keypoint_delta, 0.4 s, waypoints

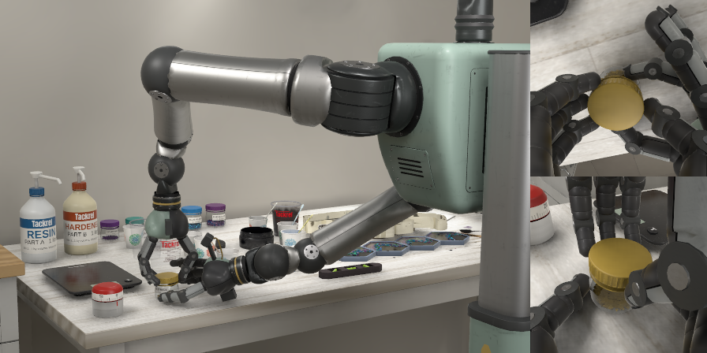R -198 525 1768, -93 31 20, 14 -20 97, 47, tips 0 -36 146, 23 80 145, 0 29 145, -23 83 143. L -206 496 1768, 0 100 0, 98 0 19, 49, tips 0 31 144, 23 -25 146, 0 -35 147, -23 -24 145. Camera 548, 0 16 99, 100 -1 0

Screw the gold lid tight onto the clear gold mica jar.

R499500500498504481502496516t500494499i500515491m500511502r500514491 L500502500515499502484499498t500509501i500485501m500493500r500484501
